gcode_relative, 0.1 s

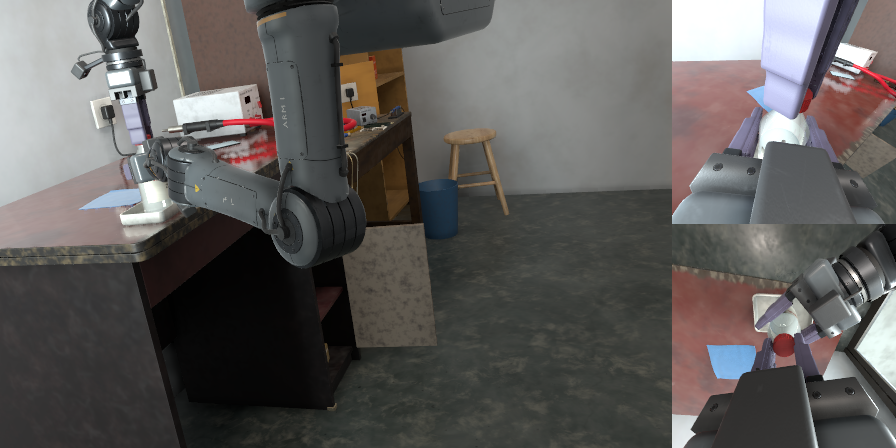R 530 52 721, 0 0 -100, -49 87 0, 29. L 545 43 658, 85 -49 -18, -50 -87 0, 59. Base. Camera -370 912 868, 49 -82 -30, -87 -47 -15

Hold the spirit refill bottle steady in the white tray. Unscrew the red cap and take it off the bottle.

T1 G91 G1 X0.0 Y0.0 Z0.0 A0.1 B0.0 C11.4 S0.0
T2 G91 G1 X-0.3 Y-0.7 Z-0.5 A-0.1 B0.0 C-1.5 S54.1
